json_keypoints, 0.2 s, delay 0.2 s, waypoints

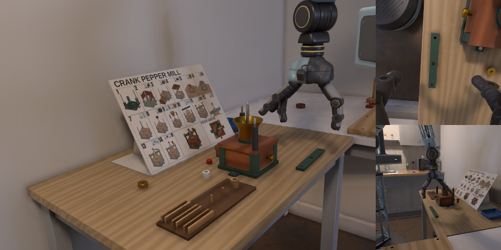R 595 135 950, 1 2 -100, 62 78 2, 123, tips 0 -76 176, 30 125 157, 0 70 178, -30 121 160. Base. Camera -302 478 1212, 96 0 -28, -2 -100 -6
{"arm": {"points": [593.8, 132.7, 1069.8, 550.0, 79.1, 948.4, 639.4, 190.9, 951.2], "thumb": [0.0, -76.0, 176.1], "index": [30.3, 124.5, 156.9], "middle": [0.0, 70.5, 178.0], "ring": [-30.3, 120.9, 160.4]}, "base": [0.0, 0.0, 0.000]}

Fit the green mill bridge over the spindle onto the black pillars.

{"arm": {"points": [594.5, 119.6, 986.5, 560.1, 73.8, 866.1, 629.3, 166.9, 866.8], "thumb": [0.0, -64.8, 175.8], "index": [30.3, 123.7, 157.3], "middle": [0.0, 51.7, 178.0], "ring": [-30.3, 124.7, 156.7]}, "base": [-0.2, 0.0, 0.001]}
